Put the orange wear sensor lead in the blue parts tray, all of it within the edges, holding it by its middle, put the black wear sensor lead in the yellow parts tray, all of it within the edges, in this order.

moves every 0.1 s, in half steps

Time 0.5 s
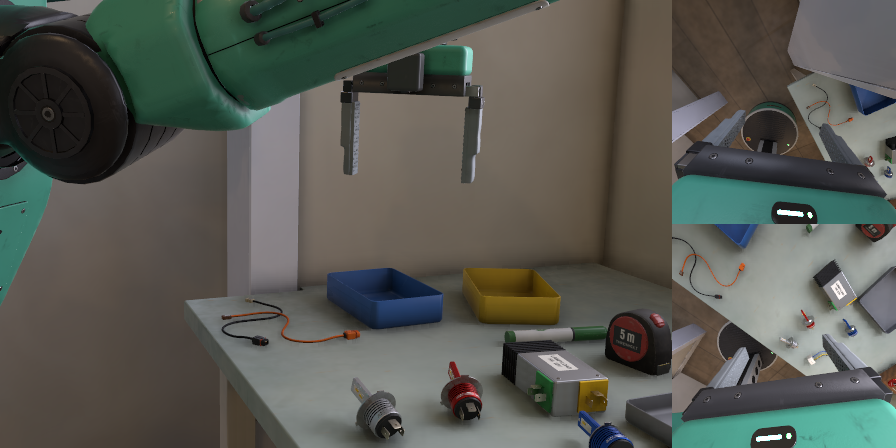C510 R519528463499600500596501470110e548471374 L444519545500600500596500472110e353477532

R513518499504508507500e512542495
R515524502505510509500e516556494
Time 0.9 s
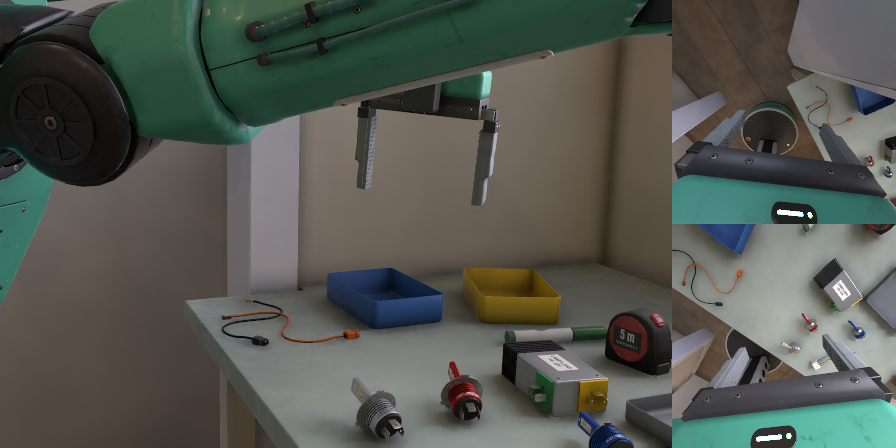C510 R523534464493600503593508465110e551481372 L445519545500600500596500472110e353477532

R509546516503512513500e519580510
R503552524503510513500e521592518
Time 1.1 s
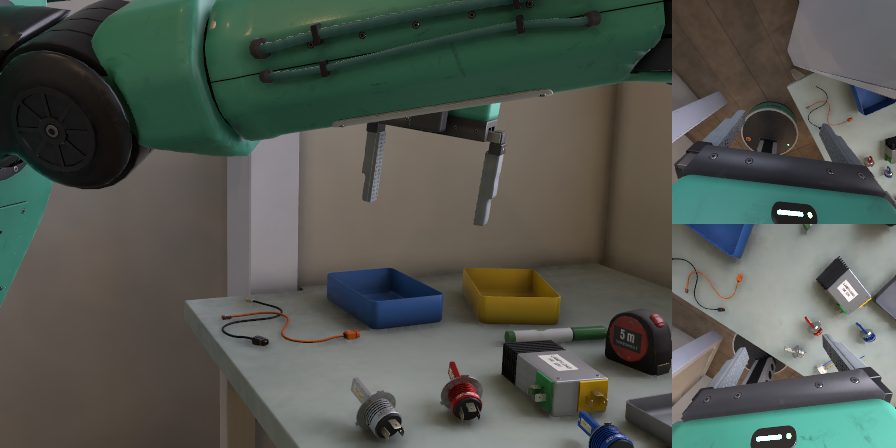C510 R524538466488599505591513460110e552489372 L444519545500600500596500472110e353477532

R494556529503506513500e522598531
R485558540502504514500e518600545
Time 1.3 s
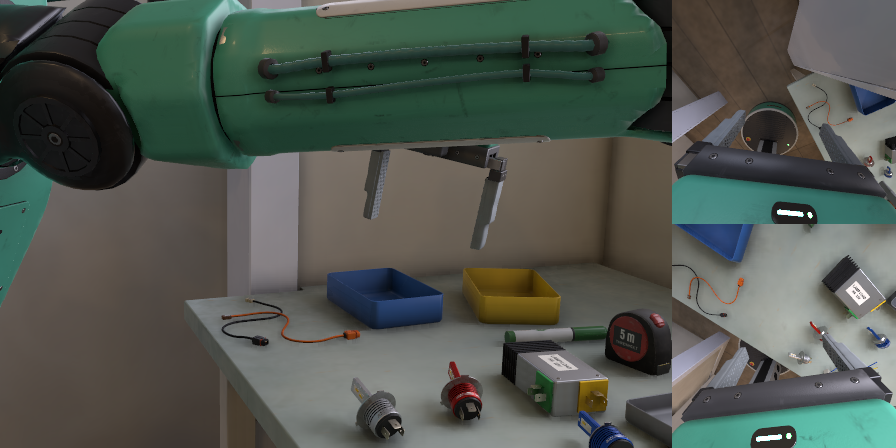C510 R524545469483598506589518458110e554498375 L445519545500600500596500472110e353477532

R474560549501500513500e517596562
R462560557499498508500e512590577
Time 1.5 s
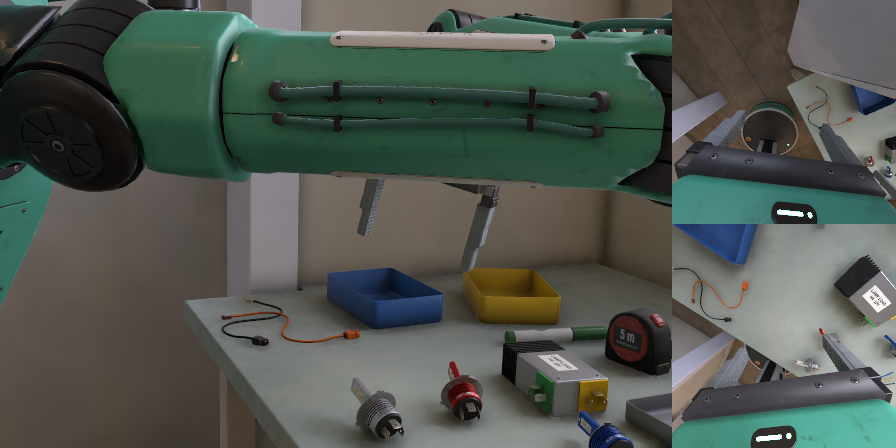C510 R521551474478597506588522458110e556508381 L445519545500600500596500472110e353477532

R453554565500494506500e508578588
R446548569498492504500e503566598
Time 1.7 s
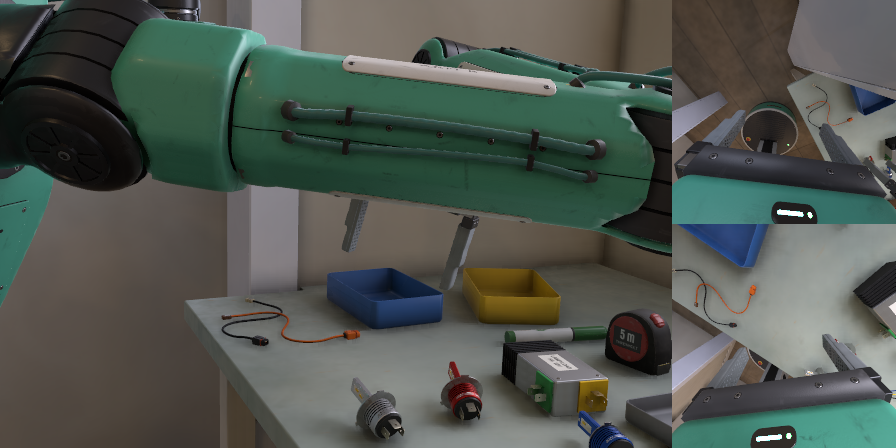C510 R517557481476597505588524459110e557516389 L445519546500600500596500472110e353477532

R439542570499490498500e499556605
R436536569499488496500e494538609
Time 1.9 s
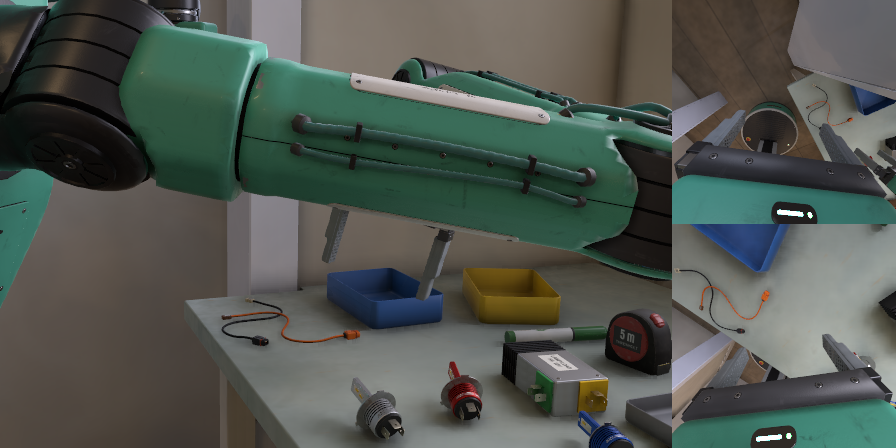C510 R511562488475597504589524462110e557522400 L445519546500600500596500472110e353477532

R432530568499484493500e489526613
R435522565499484490500e485514611
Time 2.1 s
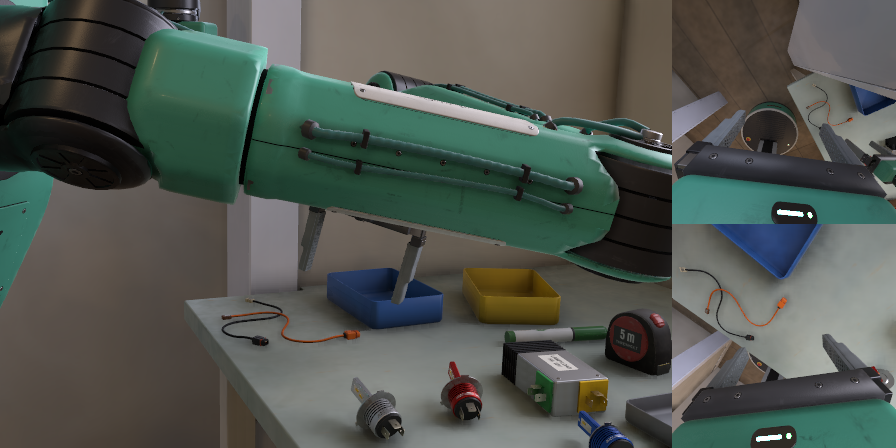C510 R504565495477597501592522467110e556525411 L444519546500600500596500472110e353477532

R438516560499486487500e483500605
R445510553500486484500e480488599
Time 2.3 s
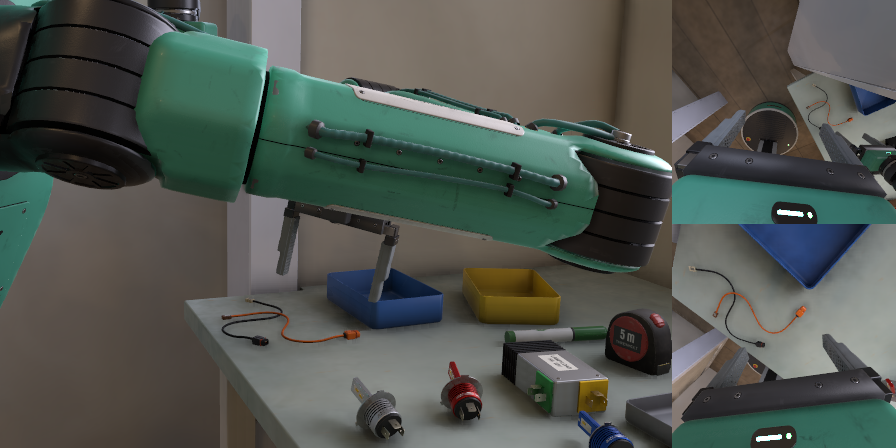C510 R497568502482598500594517472110e554525422 L444519546500600500596500472110e353477532

R450506546501486483500e481486585
R458504540501488483500e481484575
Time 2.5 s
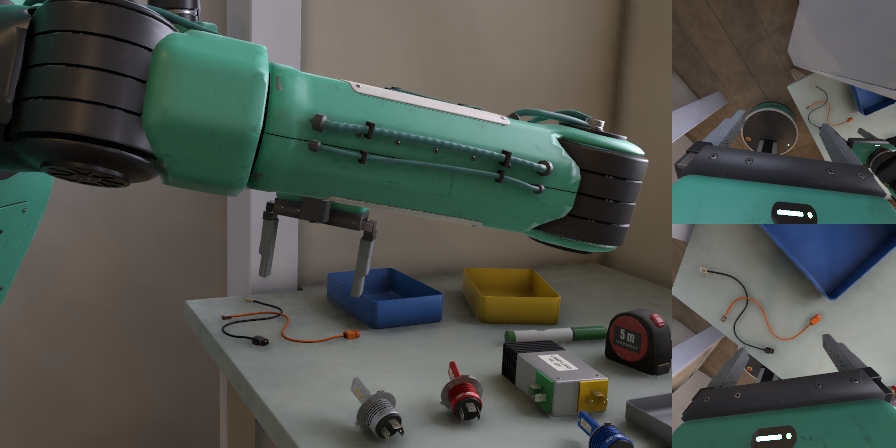C510 R492569507488599499597511477110e552523432 L444519546500600500596500472110e353477532

R466500535502490485500e480482565
R474498528502492487500e484480551
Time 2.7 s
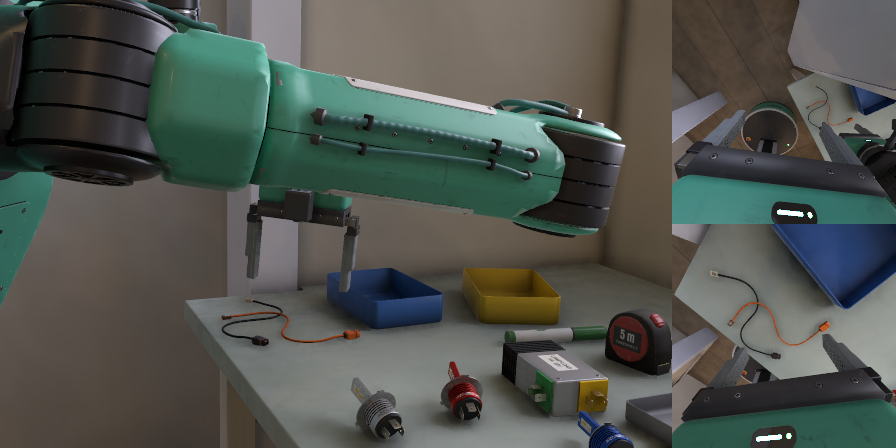C510 R489569511494600499598506481110e550521438 L444519546500600500596500472110e353477532

R479498521502494490500e484482543
R485498513501496492500e488486532
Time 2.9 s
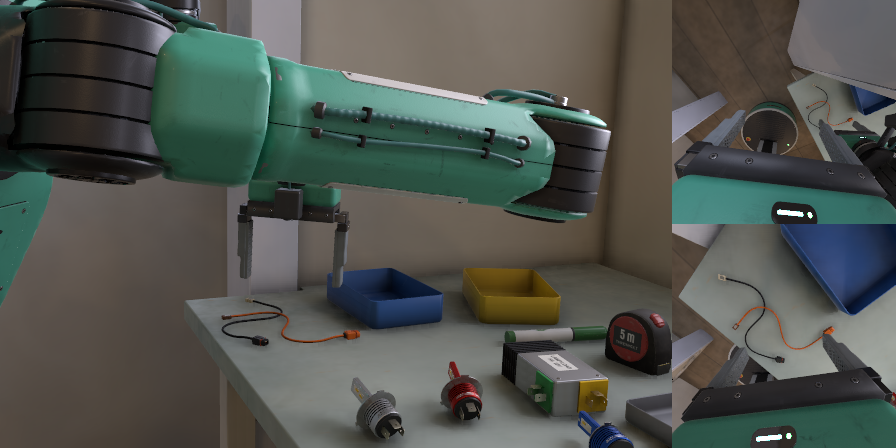C510 R487569513497600499598503483110e548519443 L444519545500600500596500472110e353477532

R491498505
R496498501
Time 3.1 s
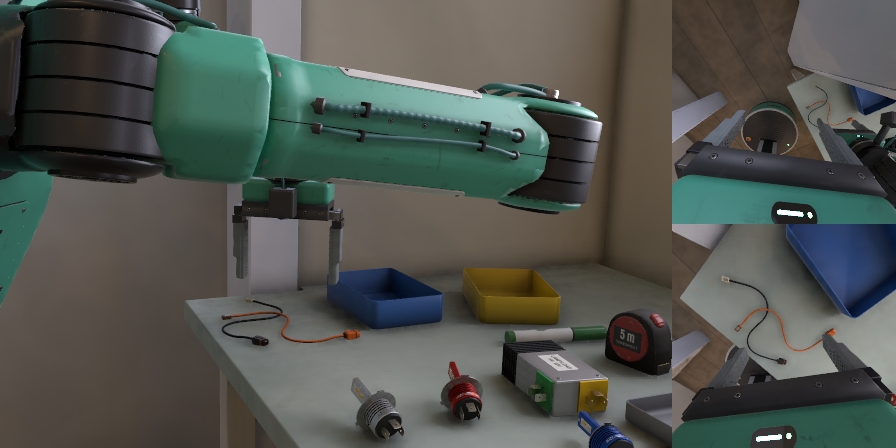C510 R486569514500600500599500484110e547518445 L444519546500600500596500472110e353477532

hold
hold
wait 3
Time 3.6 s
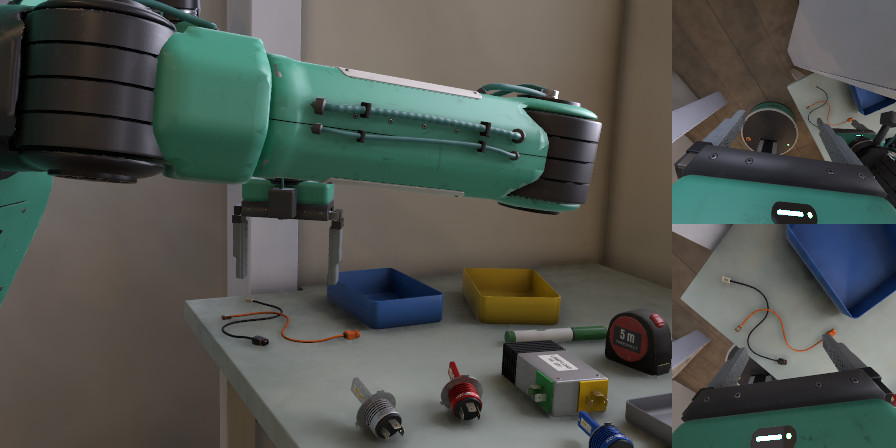C510 R486569514500600500599500484110e547518445 L444519545500600500596500472110e353477532

R495496497
hold
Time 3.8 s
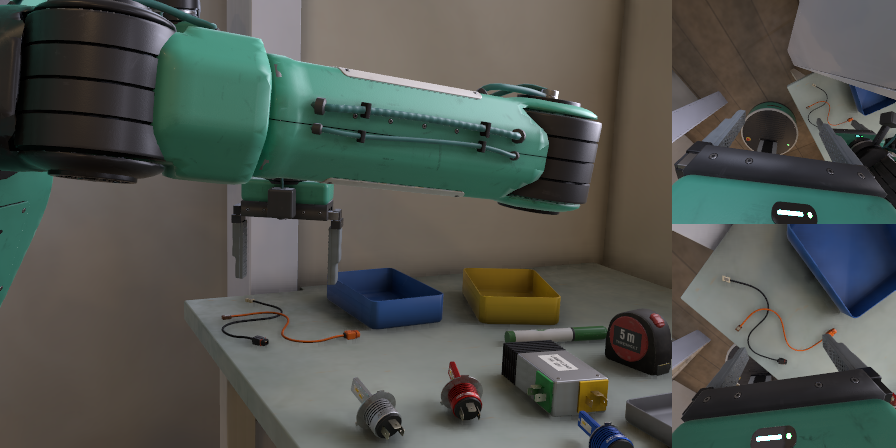C510 R485569514500600500599500484110e547518445 L445519545500600500596500472110e353477532

hold
hold
R499510498502498499460
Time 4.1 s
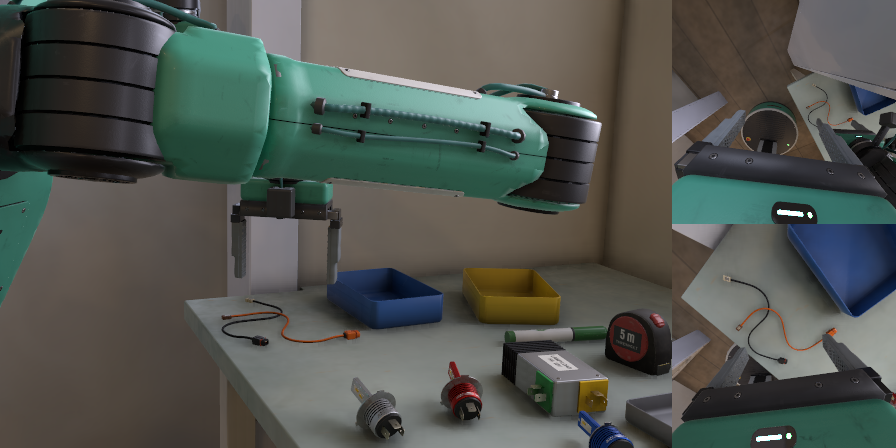C510 R485569514500600500599500484110e547518445 L444519545500600500596500472110e353477532

R497524497502498499460
R496532495500498500460
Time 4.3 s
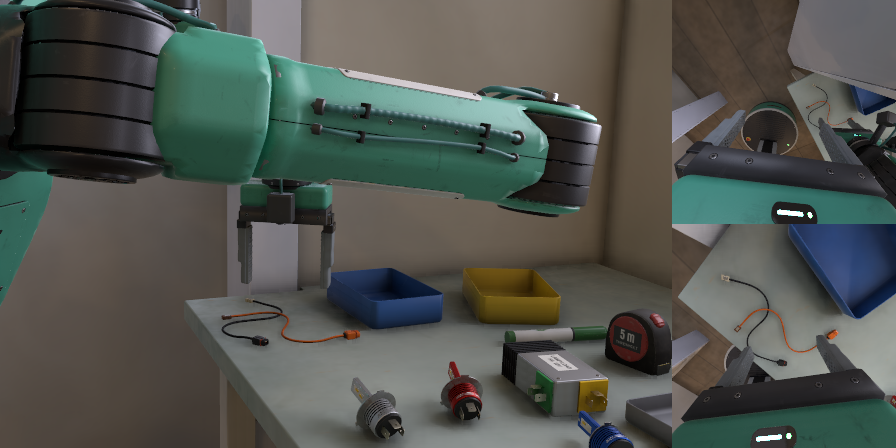C510 R485571514500600500599500485082e547519444 L444519545500600500596500472110e353477532

R497532497500500500460
R497532497502500499460
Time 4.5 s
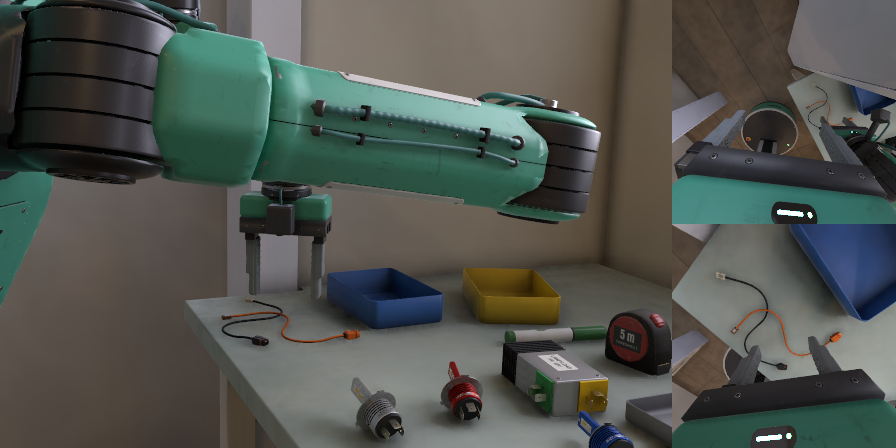C510 R485575514500600500599500485070e547521444 L445519545500600500596500472110e353477532

R496534495
R497536497502498499500
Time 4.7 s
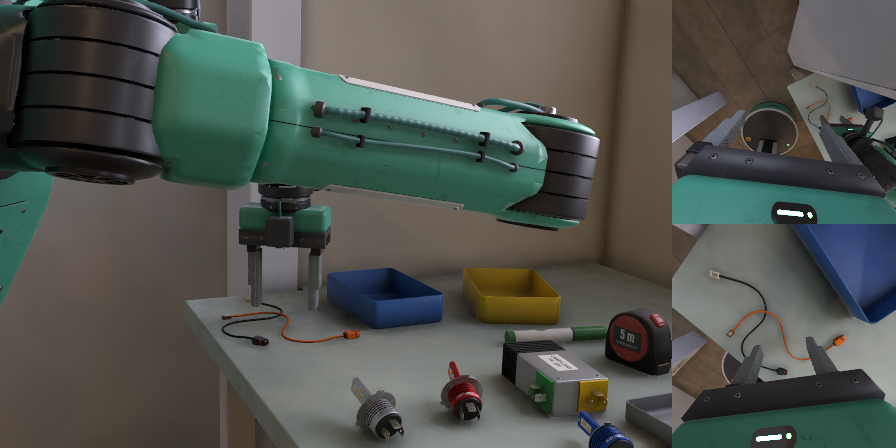C510 R485579513500600500599500485053e547523444 L445519545500600500596500472110e353477532

R497538497
R499532498
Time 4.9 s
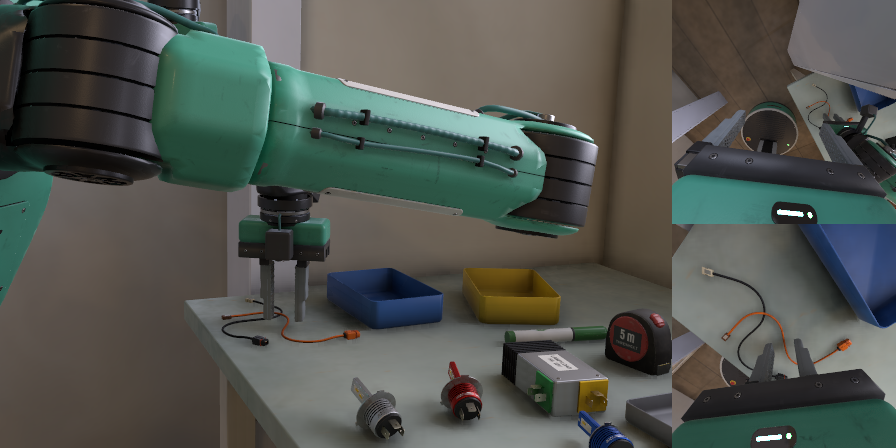C510 R485583513500600501599500486030e547524443 L444519545500600500596500472110e353477532

R497522500
R497512500
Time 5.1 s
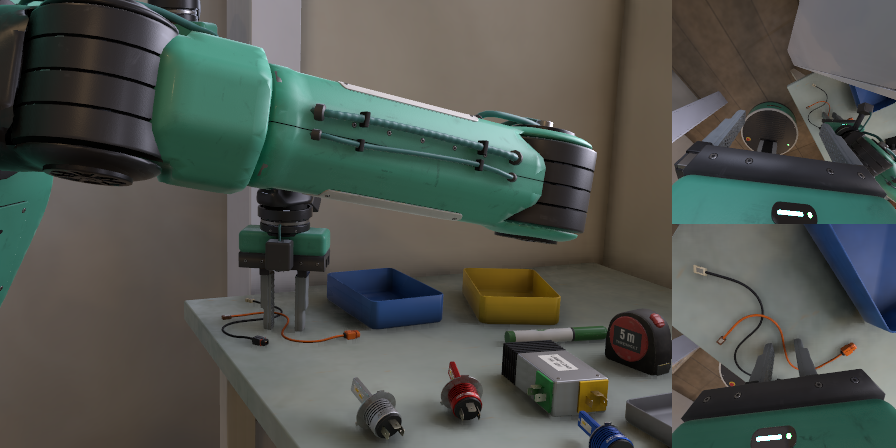C510 R485585513500600501599500486030e547525443 L445519545500600500596500472110e353477532

hold
R497506497499500498470
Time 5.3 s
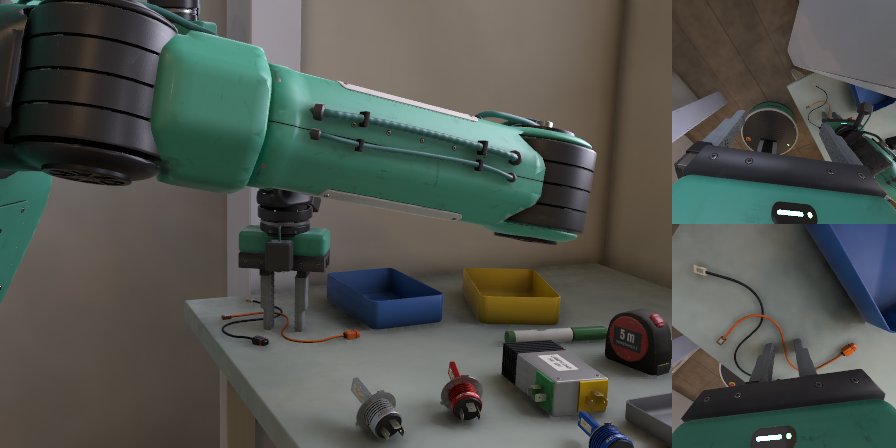C510 R485585513500600501599500486030e547525443 L444519545500600500596500472110e353477532

hold
hold
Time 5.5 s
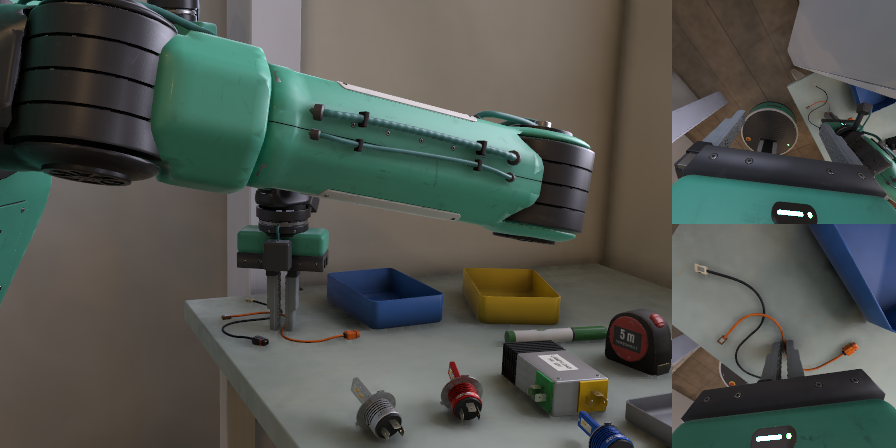C510 R484585513500600500599500486002e546526444 L444519546500600500596500472110e353477532

R502506499
hold
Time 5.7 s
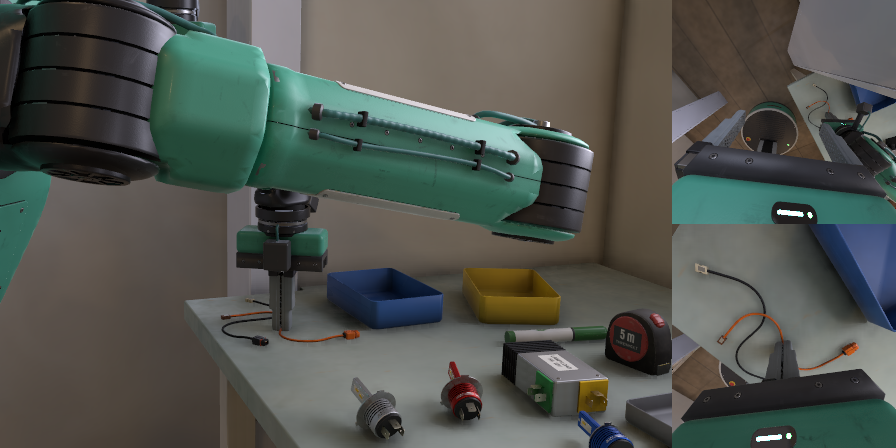C510 R484585513500600500599500486001e546526444 L444519545500600500596500472110e353477532

L499498498
hold
hold
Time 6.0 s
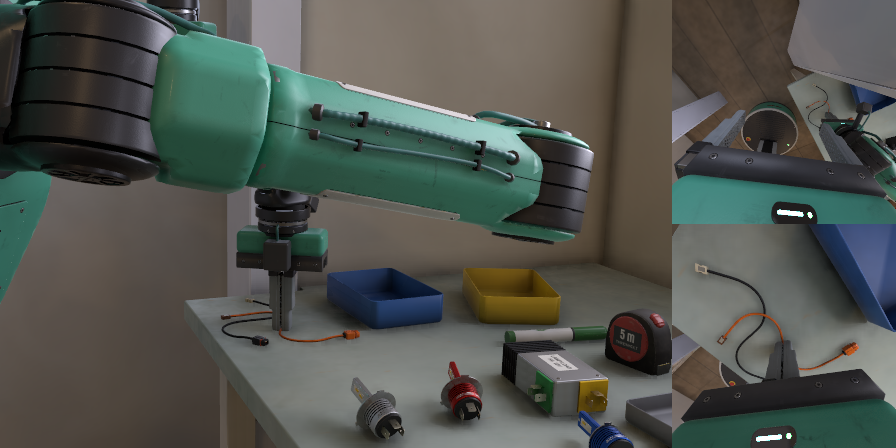C510 R484585513500600500599500486001e546526444 L444519545500600500596500472110e353477532

R509494498
R516478500
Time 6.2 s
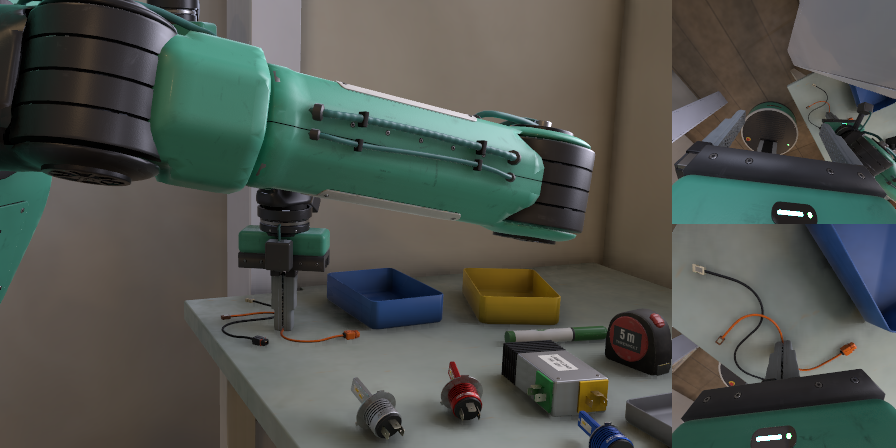C510 R486585513501600500599499486001e546525444 L444519546500600500596500472110e353477532

R523456499
R527440498e512468487
